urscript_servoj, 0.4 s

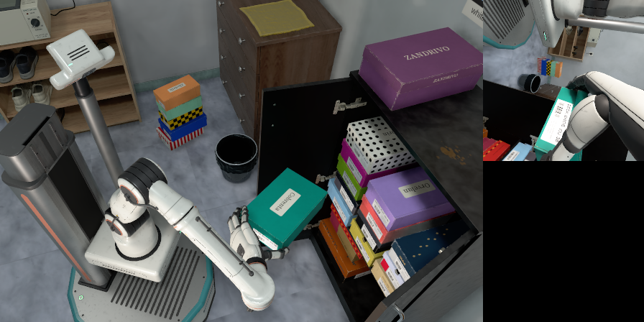R joints 20 21 102 -83 -133 21, 518 61 743, 34 79 -50, -92 39 -1, 136, tips 23 -25 169, 30 159 170, 6 159 172, -17 164 163, -40 150 144. Torso joints 176. Base. Camera 613 -553 1870, -17 62 -77, 96 26 0
servoj([0.3567, 0.3610, 1.7752, -1.4515, -2.3182, 0.3698])
rq_move(0)
set_thumb([0.023, -0.025, 0.169])
set_index([0.030, 0.159, 0.170])
set_middle([0.006, 0.159, 0.172])
set_ring([-0.017, 0.164, 0.163])
set_little([-0.040, 0.150, 0.144])
set_torso([0.176])
set_base([0.000, 0.000, 0.0000])

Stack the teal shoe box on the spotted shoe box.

servoj([0.2814, 0.1255, 1.8898, -1.3518, -2.1580, 0.4845])
set_thumb([0.016, 0.006, 0.175])
set_index([0.029, 0.138, 0.177])
set_middle([0.005, 0.149, 0.173])
set_ring([-0.014, 0.151, 0.168])
set_little([-0.040, 0.152, 0.143])
set_base([0.000, 0.000, -0.0001])
